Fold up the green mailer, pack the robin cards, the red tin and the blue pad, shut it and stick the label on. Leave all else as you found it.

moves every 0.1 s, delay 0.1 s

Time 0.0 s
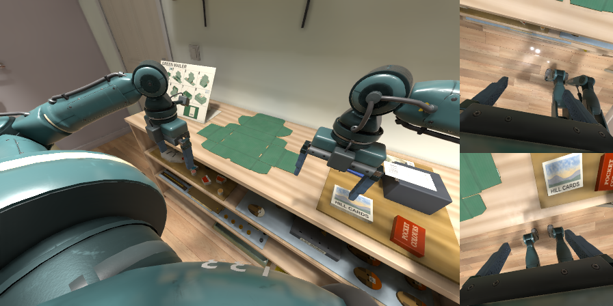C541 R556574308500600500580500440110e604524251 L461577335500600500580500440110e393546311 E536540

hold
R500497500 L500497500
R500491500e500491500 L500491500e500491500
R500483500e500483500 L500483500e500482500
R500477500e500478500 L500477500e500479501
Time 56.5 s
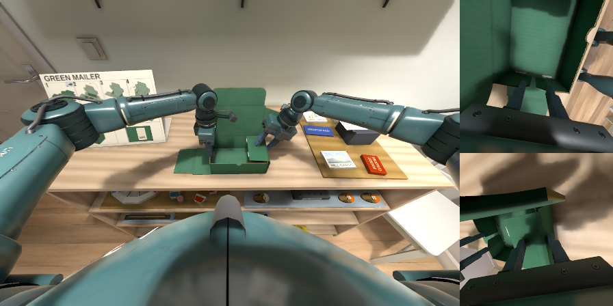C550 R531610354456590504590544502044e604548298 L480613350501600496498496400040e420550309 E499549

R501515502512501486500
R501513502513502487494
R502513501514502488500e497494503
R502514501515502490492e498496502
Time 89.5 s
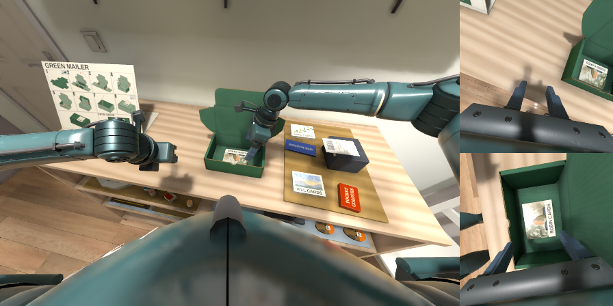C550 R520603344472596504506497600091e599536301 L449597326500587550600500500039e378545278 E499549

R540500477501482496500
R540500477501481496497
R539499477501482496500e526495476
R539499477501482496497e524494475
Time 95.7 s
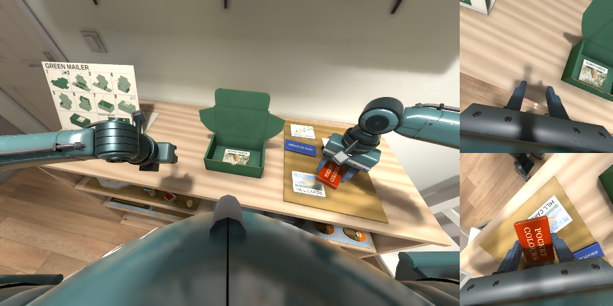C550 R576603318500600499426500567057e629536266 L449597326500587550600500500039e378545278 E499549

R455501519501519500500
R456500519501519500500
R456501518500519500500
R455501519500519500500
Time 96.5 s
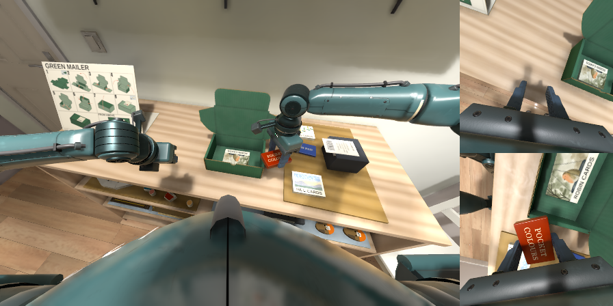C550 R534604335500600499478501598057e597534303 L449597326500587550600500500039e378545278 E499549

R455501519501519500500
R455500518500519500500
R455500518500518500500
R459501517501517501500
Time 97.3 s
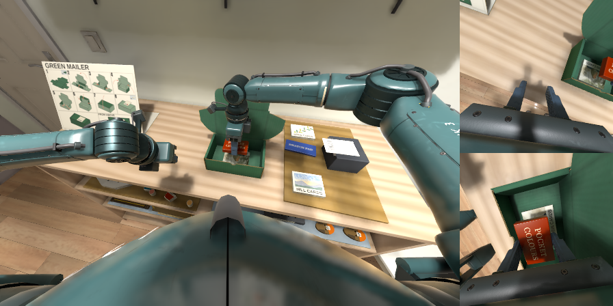C550 R505605347500600499521501598057e571537313 L449597327500587550600500500039e378545278 E499550

R501518503
R501535506
R501537505
R501529503501499500500
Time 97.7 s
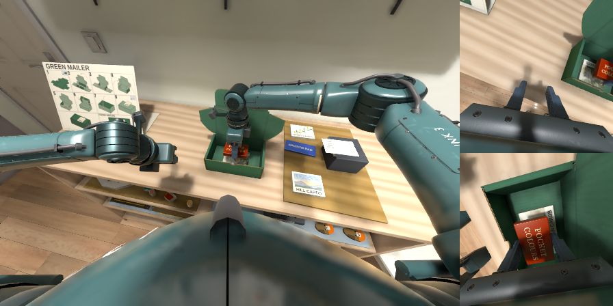C550 R506613348499600499520501598057e570541313 L449598326500587550600500500039e378545278 E499549

R500522501e496510500
R499516500500500500511e496505500
R500509500
hold
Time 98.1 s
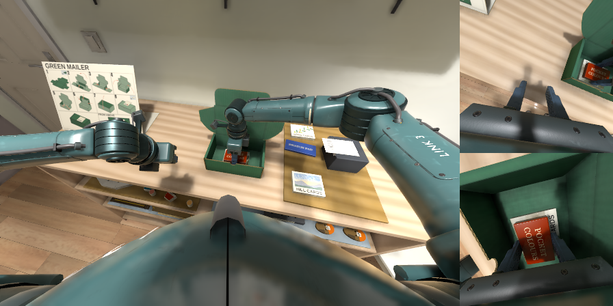C550 R506623349500600500520500598061e568546313 L449597326500587550600500500039e378545278 E499550

hold
hold
hold
R499480499
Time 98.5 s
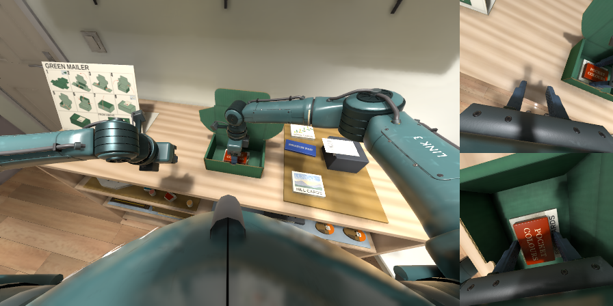C550 R506624349500600500520500598068e568546313 L449597327500587550600500500039e378545278 E499549

R500461497501500499514
R504455494
R510462489500501500500
R523471485e529479493
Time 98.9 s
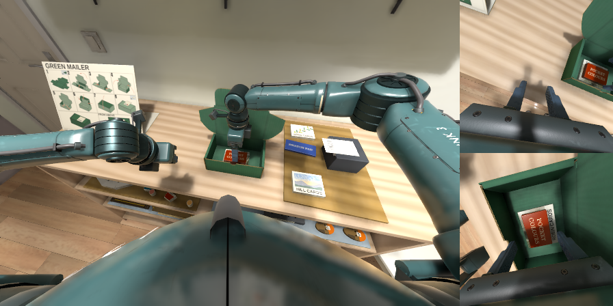C550 R507608347500600501520499598082e571540313 L449597327500587550600500500039e378545278 E499549

R536480481499502500500
R542485479
R544486479499502500500
R545487479499502500500
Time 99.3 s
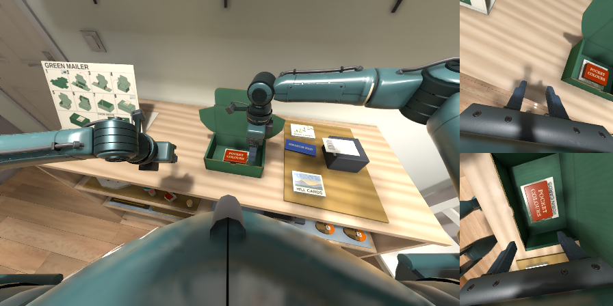C550 R525598337500600501523500597082e592531305 L449597326500587550600500500039e378545278 E499549

R545487479500502500500
R544488480500502499500e539492472
R544490484499503499500e535494471
R542494495e528498474
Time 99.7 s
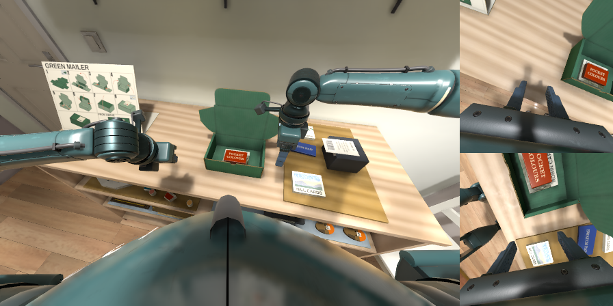C550 R542594330500600501525499597082e605530296 L449597327500587550600500500039e378545278 E499549

R540499506499502500500
R537503520500502500500
R535508529500502500500
R534511535499502500500
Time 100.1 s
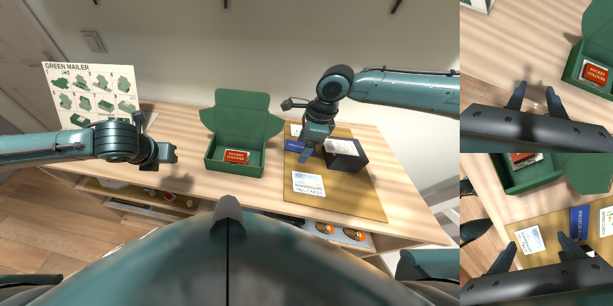C550 R561594336500600500529500596082e616531286 L449597327500587550600500500039e378545278 E499549

R533512537500503499500
R533511537
R533511537500502500500e492503509
R533511537500502500500
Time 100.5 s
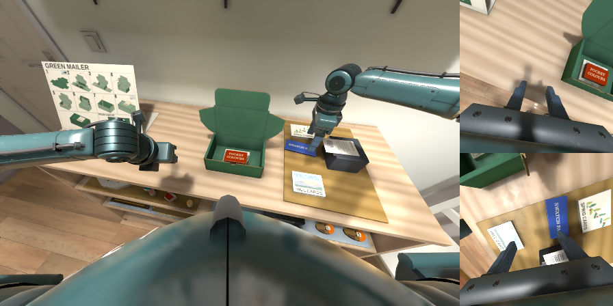C550 R574599350500600500532500595082e615533288 L449597326500587550600500500039e378545278 E499550

R531510535501502500500
R519507522
hold
R499500501500500499500
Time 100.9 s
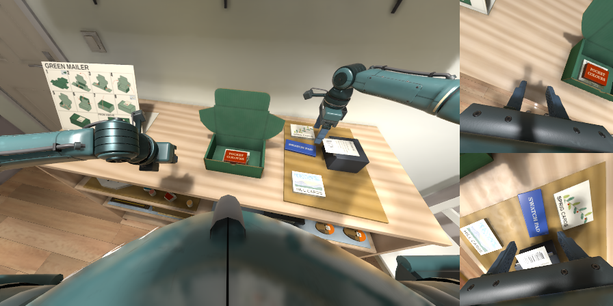C550 R585602362499600500534500594082e611536292 L449597326500587550600500500039e378545278 E499550

hold
hold
hold
hold
hold
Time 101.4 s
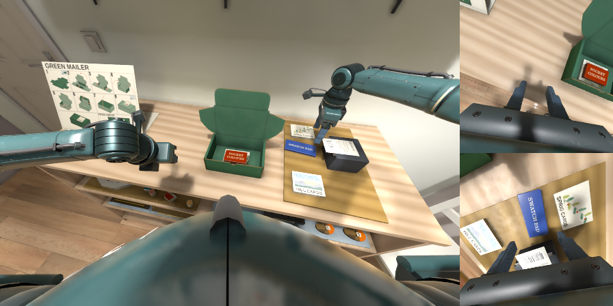C550 R585602362500600500534500594082e610536293 L449597326500587550600500500039e378545278 E499549

R499500500
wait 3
R499518500500500500497
R498537501
R499543501
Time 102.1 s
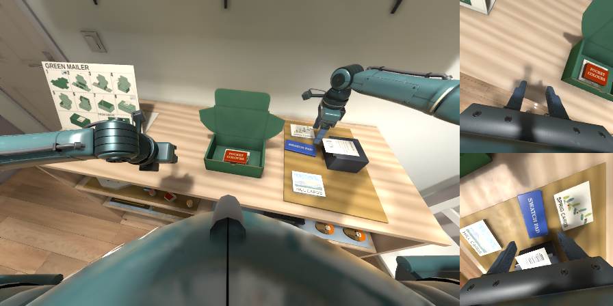C550 R584605362500600500534500594079e610537293 L449597327500587550600500500039e378545279 E499549

R500539501e494514504
R500531500
R499522500
R500512500
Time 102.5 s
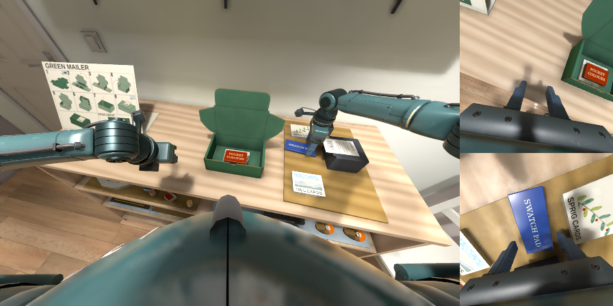C550 R584622362500600500534500594079e607544295 L449597327500587550600500500039e378545278 E499549

hold
hold
R499499500500500500497
hold
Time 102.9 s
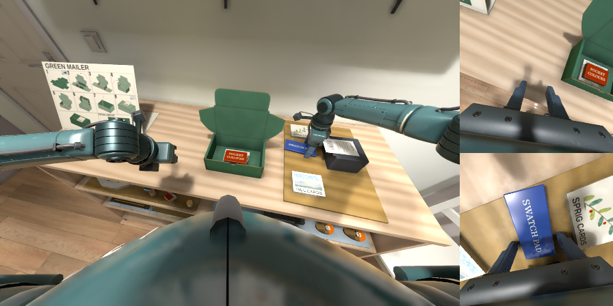C550 R584625362500600500534500594079e607545296 L449597327500587550600500500039e378545278 E499549

R500500500500500500497
R500500500500500500497
R500500500500500500497
R500500500500500500497
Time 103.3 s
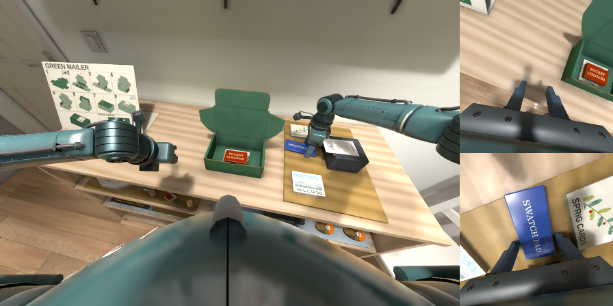C550 R584625363500600500534500594072e607545296 L449597326500587550600500500039e378545278 E499549

R500500500500500500497
R500500500500500500497
R500500500500500500497
R500500500500500500497
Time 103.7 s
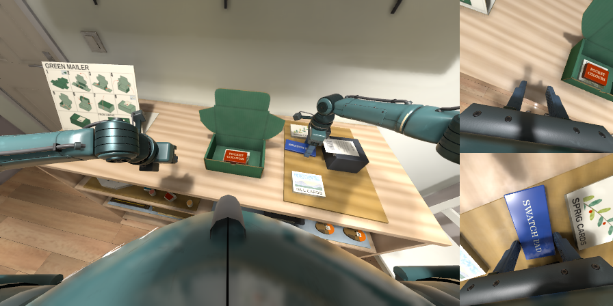C550 R584625363500600500534500594066e607545296 L449597326500587550600500500039e378545278 E499549

R500500500500500500497
R500500500500500500497
R500500500500500500497
hold
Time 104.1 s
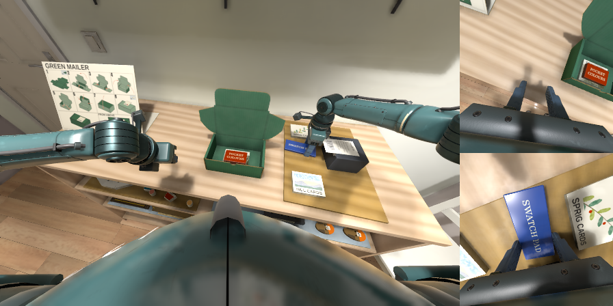C550 R584625363500600500534500594062e607545296 L449597326500587550600500500039e378545278 E499549

R500500500500500500497
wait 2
R496488504
R493475507
R493465506
R496462502
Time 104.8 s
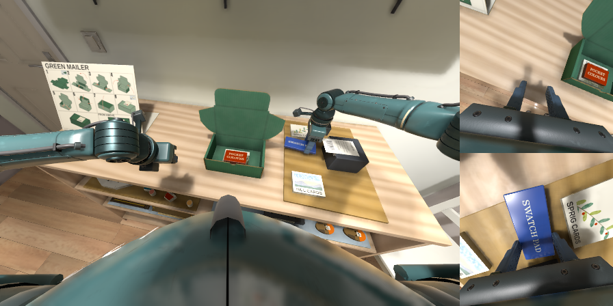C550 R582620364500600500534500594061e606543296 L449597326500587550600500500039e378545278 E499549

R497464494e508481494 Le500500500
R496469485e513482488
R493481470500499500500e520489481
R490493458500498500500e524493475
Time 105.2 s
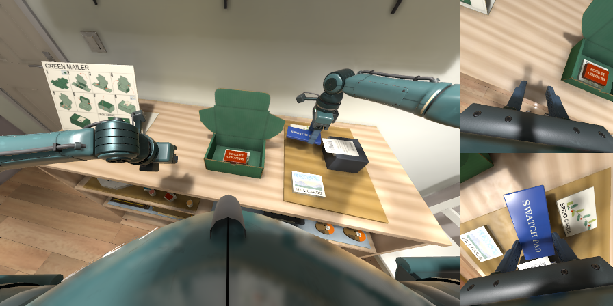C550 R580605361500600500534500594061e609536294 L449597326500587550600500500039e378545278 E499550

R489500452500498500500
R488501450500498501500
R486501452500498501500
R484501456500498500500
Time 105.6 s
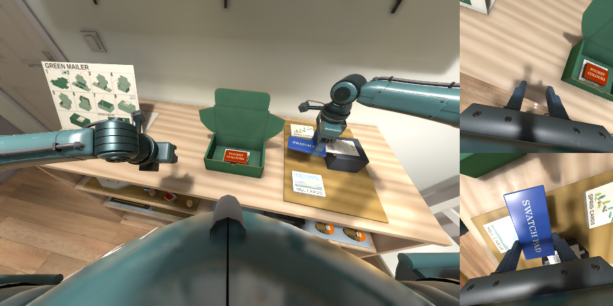C550 R575603339500600501531499595061e621535280 L449597326500587550600500500039e378545278 E499550

R478501467499498500500
R471501480499498500500e496497507
R463501496499497500500e485496522
R457502508e476497532
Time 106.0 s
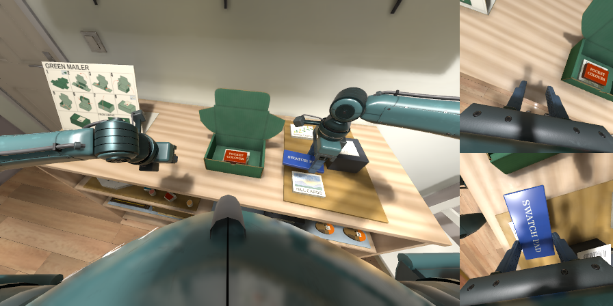C550 R566604327500600501528499596061e622535279 L449597327500587550600500500039e378545278 E499550

R454502516500498501500e467499537
R452501518500497501500
R452501518
R451501519500498500500
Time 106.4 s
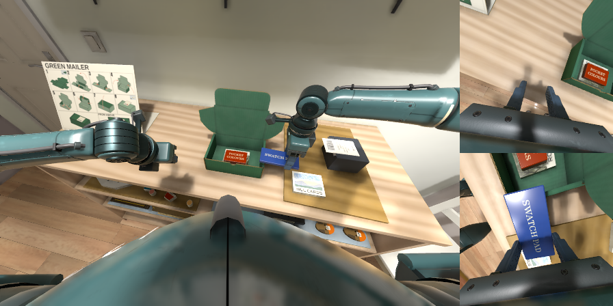C550 R543604333500600500524500597061e604534298 L449597326500587550600500500039e378545278 E499549

R451501519
R452501519501498500500e456502524
R452501518501497501500e456502520
R455501517e457501516
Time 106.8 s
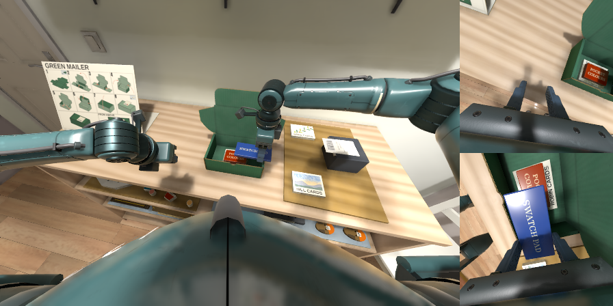C550 R525604341500600500522500598061e589535307 L449597326500587550600500500039e378545278 E499550

R472500510e473502509
R491499504e491502503
hold
hold
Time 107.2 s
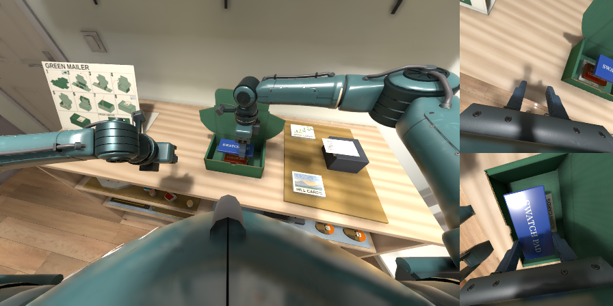C550 R512605345500600500520500598061e577537311 L449598327500587550600500500039e378545278 E499549

R500501500500499500500
R500500500
R501508502
R502522505
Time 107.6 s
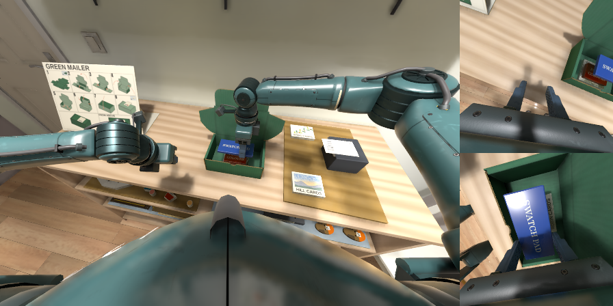C550 R512605345500600500519500598061e577537311 L449598326500587550600500500039e378545278 E499549

R501529506
R501525504
R500518501
R500514500e496504501
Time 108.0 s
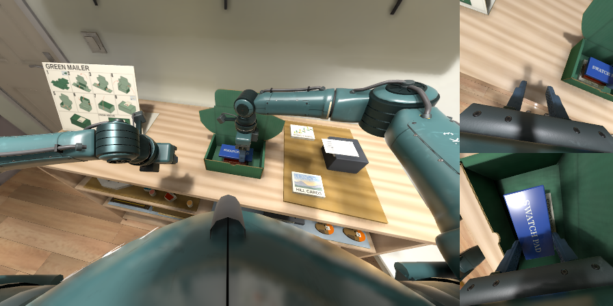C550 R513617348500600500520500598061e576544311 L449598326500587550600500500039e378545278 E499550

R500511500500500500511
hold
hold
hold
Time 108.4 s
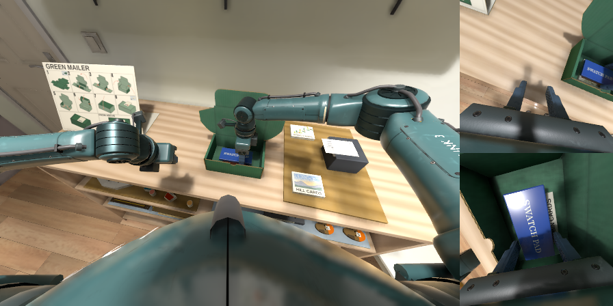C550 R513620348500600500520500598072e575544312 L449598326500587550600500500039e378545278 E499549

hold
hold
R499479498 L504496507499508501500
R500459495500501500497 L508492514498515502500
R505452492500501501500 L510489517498518503500
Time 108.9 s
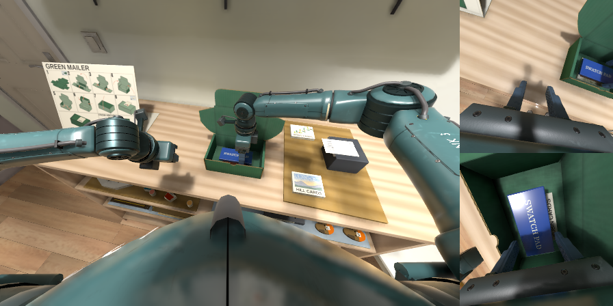C550 R512614347500600500520500598072e576543311 L450597329503587549600501493039e378545278 E499550

R511454488500500502497e521474493 L510490516498518503500
R517454487500500503500 L510490516498518503500
R521455488500500504497 L510490516498518503500
R523456490500500505500 L510490516497518503500
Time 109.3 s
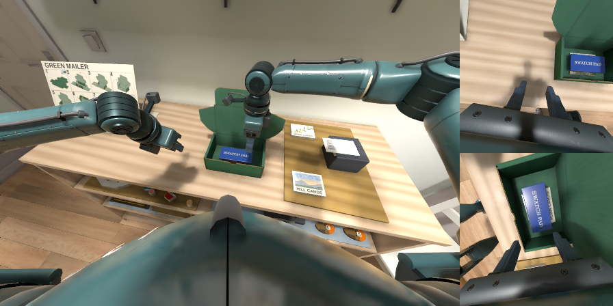C550 R518592342496600501520500598064e585531308 L455591336512589544594504466039e380542281 E499550

R523459493500500505497 L510491516497518503500
R524467502500500505500 L509490516498517503500e508491511
R525477513500500505497 L509490516498517503500
R526488526500500504500 L509491516498518503500
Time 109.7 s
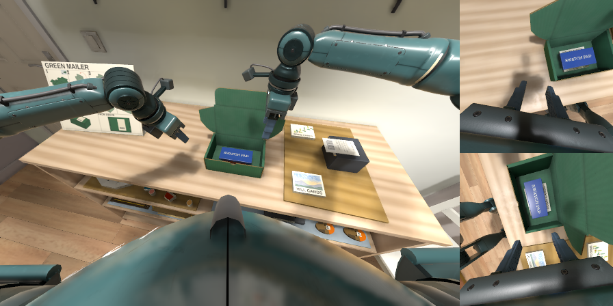C550 R528576341488599502520501598058e598525301 L459587343519591536581506442039e384539286 E499549

R526496536500500504497e505502497 L509492517498518503500
R526502542500500505500e500504501 L509493517498518503500
R526503541500500504497 L509493516497518502500
R516503525500500502500 L509493516498518502500
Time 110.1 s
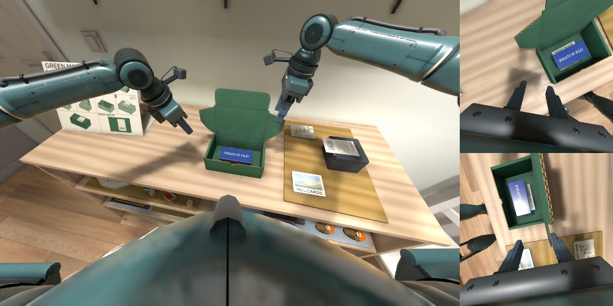C550 R540575357481598502520502598052e601527300 L463584350524593527562507422039e389537292 E499549

R505501509501500501497 L509494517498518503500
L508494517498518503500
R500500500501500500497 L509495517498517503500
L509496518498517503500
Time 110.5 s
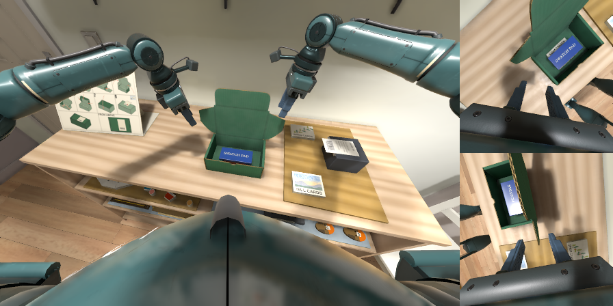C550 R543575361479598503520501598046e600528300 L467581358526595516539505408039e397536298 E499549

R500500500500500500497 L509496518498518503500
L508496518498518503500
R500500500500500500497 L508496518498518503500
L509496518498518503500
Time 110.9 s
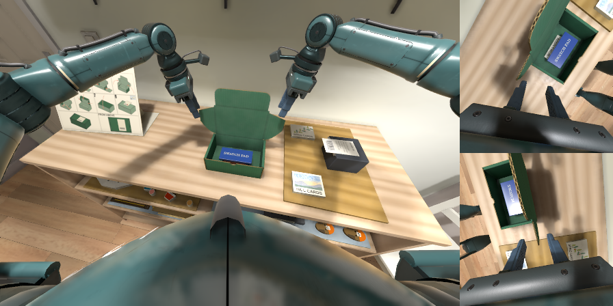C550 R543575361479598503520501598040e600528300 L471579366525597505509502400039e411535306 E499549

L509496518498518503500
L508496518498517503500
L507496517499516503500
L505497511499510502500
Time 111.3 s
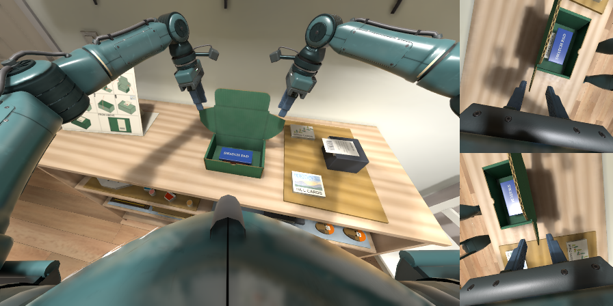C550 R543575361479598503520501598040e600528300 L474578373522598496486499401039e423534311 E499549

hold
R499500499
L499500500501500500500
R500500500
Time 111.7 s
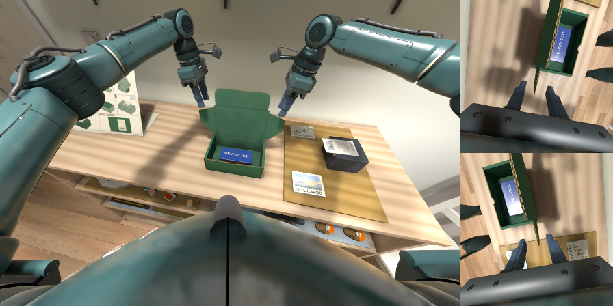C550 R543575361479598503520501598040e600528300 L475577375520598494480498402039e431533312 E499549

hold
R500502500500500500497 L500502500500500500497
R499510500 L499510500
R499519500499500500497 L499519500500500500497
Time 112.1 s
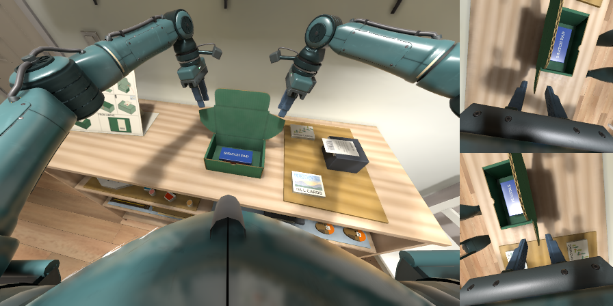C550 R543576361479598503520501598037e600528300 L475578375520598494480499402036e430533312 E499550

R499523500 L500523500e497508500
R499521500499500500497 L500521499499499500497
R500513500 L500512499
R500504500500500500497 L500504500500500500497
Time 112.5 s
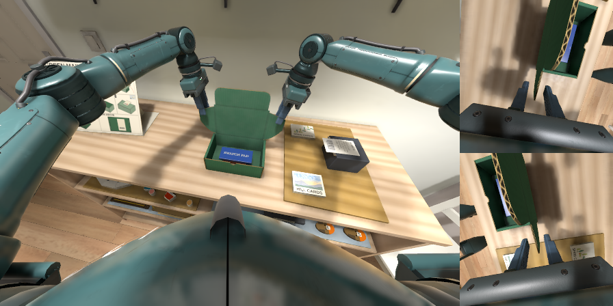C550 R542584361479598502520503598031e600532301 L475587374520598494480498402030e429536312 E499550

hold
R500500500500500500497 L500500500500500500497
R500500500
R500500500500500500497 L500500500500500500497
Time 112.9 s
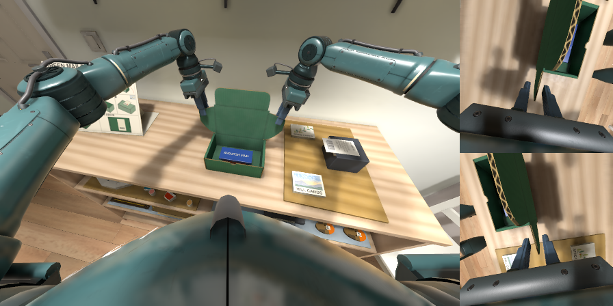C550 R542585361479598502520503598025e600533301 L475587375520598494480498402024e429536312 E499549

hold
R500500500500500500497 L500500500500500500497
hold
R500500500500500500497 L500500500500500500497
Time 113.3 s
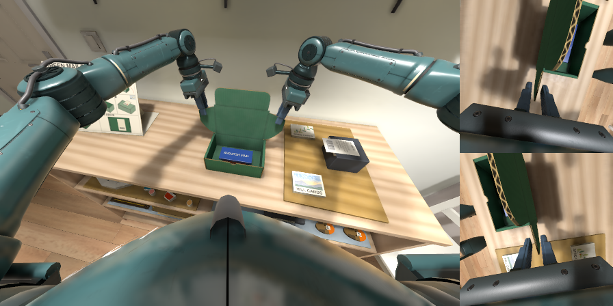C550 R542585361479598502520503598019e600533301 L474587375520598494480498402018e429536312 E499549

hold
R500500500500500500497 L500500500500500500497
hold
R500500500500500500497 L500500500500500500497
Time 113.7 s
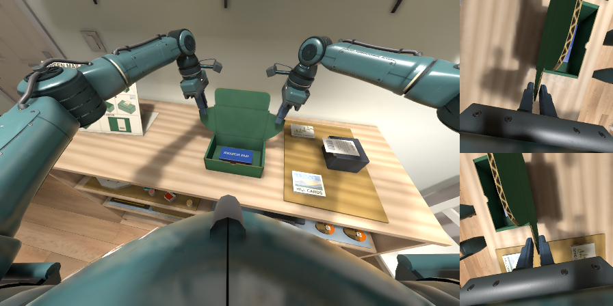C550 R542585361479598502520503598013e600533301 L475587375520598494480498402012e429537312 E499549

hold
R500500500500500500497 L500500500500500500497
hold
R500500500500500500497 L500500500500500500497
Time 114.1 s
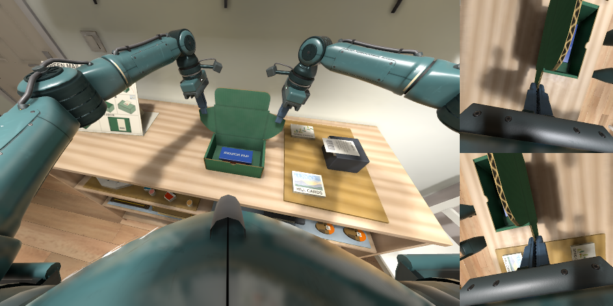C550 R542585361479598502520503598003e600533301 L475587375520598494480498402003e429537312 E499549

hold
hold
L500500500500500500508
hold
R500500500500500500508
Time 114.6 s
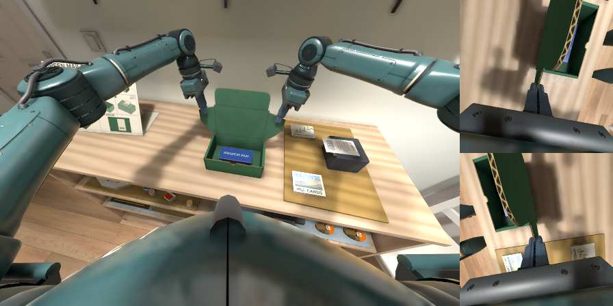C550 R542585361479598502520502598002e600533301 L475587375520598494480498402002e429536312 E499549

hold
hold
hold
R499500496501508499500e504495497 L500500496501492499500
R498500493502516499500e508493494 L499500493502484499500
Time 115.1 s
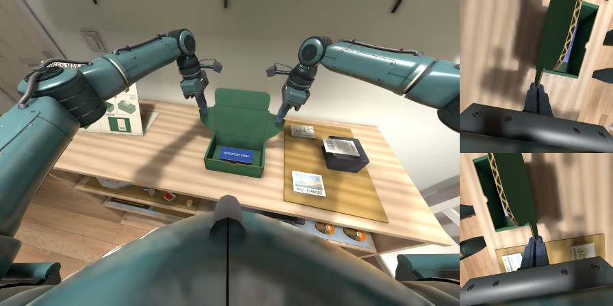C550 R542585361479598503521502598002e601532300 L474587374520598494482498402002e427536312 E499549

R497500492502519499500 L499500491502482499500
R497500492502519499500 L500500492501481499500
R497500493501519500500 L501500493501481499500
R497500494501519500500 L502501493501481499500
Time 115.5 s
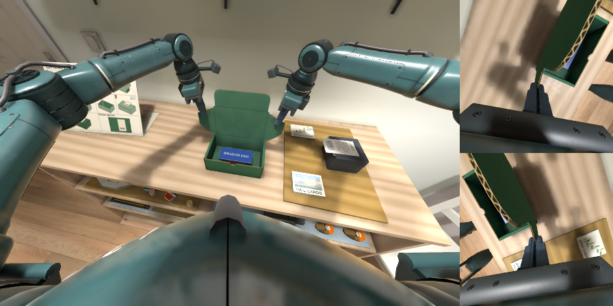C550 R541586358482598510545499589002e603531298 L474587371521598502506501400002e420537310 E499549

R496500495501519500500 L502501493500481499500
R496500495501519500500 L502501493500481499500
R495500496501519500500 L502501493500481499500
R495500496501519500500e497492501 L503501494500481499500
